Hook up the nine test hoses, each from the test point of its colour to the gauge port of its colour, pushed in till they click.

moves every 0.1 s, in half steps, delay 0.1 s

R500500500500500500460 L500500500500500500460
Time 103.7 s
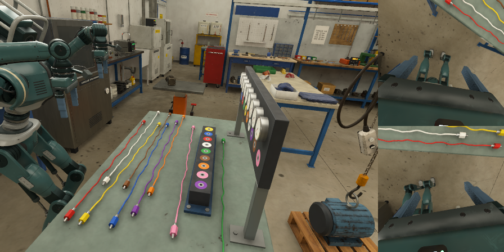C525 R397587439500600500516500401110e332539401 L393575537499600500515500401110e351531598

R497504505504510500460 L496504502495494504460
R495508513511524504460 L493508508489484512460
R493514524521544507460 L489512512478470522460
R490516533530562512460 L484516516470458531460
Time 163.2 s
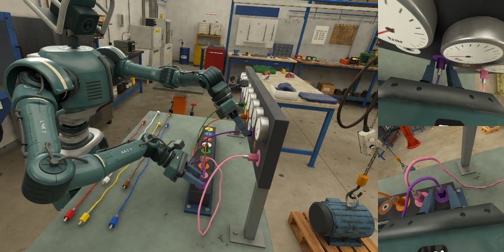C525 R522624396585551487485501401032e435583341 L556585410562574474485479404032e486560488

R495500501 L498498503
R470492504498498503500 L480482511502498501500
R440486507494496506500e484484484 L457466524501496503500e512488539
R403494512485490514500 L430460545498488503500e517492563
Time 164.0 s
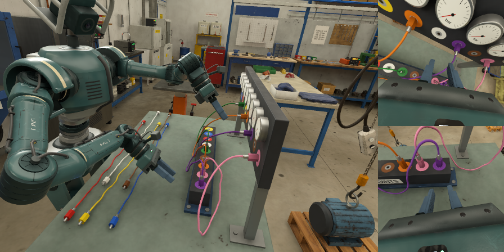C525 R494625398576564487499481402032e429579336 L537579427562576482501477403032e490560505

R441526490474480538500 L465560618501470505500
R454522483475480536500 L466566619501468505500
R461518480476480534500 L465568621503468506500e483542587
R465514477478480534500 L458564621504468505500e478530587
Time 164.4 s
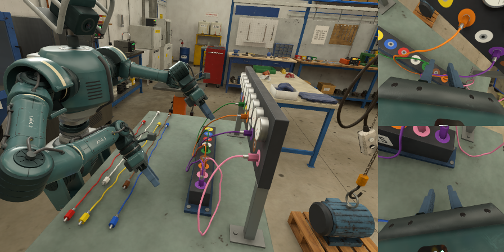C525 R482630396559579483521465409032e428576334 L529591452562579496523478405032e489569523

R467510474479480532500 L452558620506466506500e478504587
R467508469479478532500 L443550620506464506500e478472587
R468506468480478530500 L437546618505462507500e475450587
R466502467482476531500 L434546619502462508500e468446583
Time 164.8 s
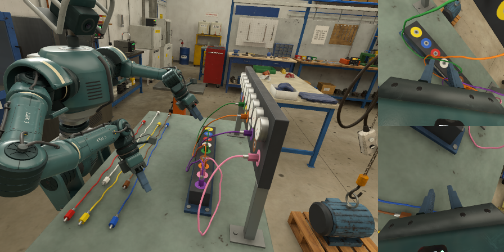C525 R475632390542588479544460420032e427571333 L518602477558580514546482413032e485570541

R464502466482476531500 L436548620502464508500e460468583
R463502467481476529500 L441554619499466509500e447498585
R465502468481474529500 L448560615497466510500
R466500467482474531500 L454566617497466510500
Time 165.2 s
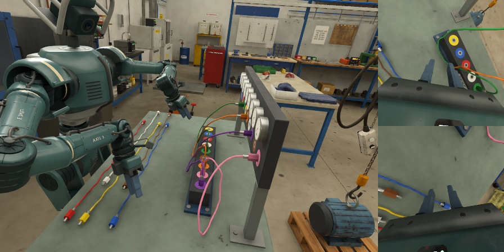C525 R466633382524593472569463438032e424567330 L504614505547584528570485430032e472565564

R466502467482474531500 L456568613498466508500
R465502464481472533500 L454568609498464508500
R466502462482470536500 L448564604499460509500
R469502462481468537500 L437550593507456508500
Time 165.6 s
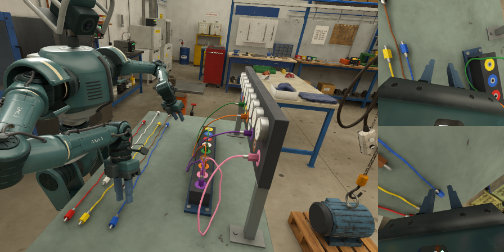C525 R459633375508593463588476458032e422565330 L494628528532587538586489451032e456567579

R472504464481468537500 L428538581513454510500e467496521
R481506468484474532500 L433528561516458509500
R488510477487478527500 L448522542514466508500
R496514484489484519500 L466522524509474505500
